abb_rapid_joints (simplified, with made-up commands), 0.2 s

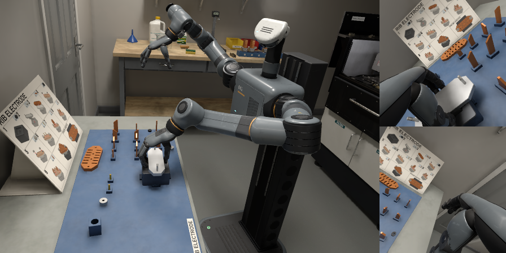R joints 75 105 -37 114 -87 92 -130, 455 -280 305, 0 0 -100, 95 -31 0, 96, tips 17 -13 122, 29 106 123, 6 107 125, -18 107 121. L joints 84 79 -86 131 56 -60 71, 554 133 83, 1 3 -100, -98 20 0, 48, tips 17 -12 124, 26 -76 125, 6 -76 125, -15 -76 121. Torso joints 582. Base. Camera 769 945 650, -34 -82 -45, -94 34 9
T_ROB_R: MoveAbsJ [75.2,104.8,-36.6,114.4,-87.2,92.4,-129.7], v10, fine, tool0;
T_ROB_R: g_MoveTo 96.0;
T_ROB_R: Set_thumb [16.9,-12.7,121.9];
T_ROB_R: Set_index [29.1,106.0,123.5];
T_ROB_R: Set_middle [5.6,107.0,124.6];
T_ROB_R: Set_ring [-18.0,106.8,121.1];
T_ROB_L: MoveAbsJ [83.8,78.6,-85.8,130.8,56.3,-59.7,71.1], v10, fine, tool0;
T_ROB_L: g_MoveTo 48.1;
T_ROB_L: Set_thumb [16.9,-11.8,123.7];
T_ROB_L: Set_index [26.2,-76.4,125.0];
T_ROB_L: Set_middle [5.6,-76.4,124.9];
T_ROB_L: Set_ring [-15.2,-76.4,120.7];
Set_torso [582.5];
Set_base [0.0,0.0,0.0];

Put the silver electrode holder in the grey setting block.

T_ROB_R: MoveAbsJ [75.2,105.1,-36.6,114.5,-87.0,92.3,-129.7], v10, fine, tool0;
T_ROB_L: MoveAbsJ [83.8,78.8,-85.7,131.1,56.4,-59.8,71.2], v10, fine, tool0;
T_ROB_L: g_MoveTo 33.3;
T_ROB_L: Set_thumb [17.9,-33.6,120.3];
T_ROB_L: Set_index [25.3,-63.3,122.9];
T_ROB_L: Set_middle [5.6,-68.9,122.9];
T_ROB_L: Set_ring [-15.4,-73.5,120.1];
Set_base [-0.1,0.0,0.0];
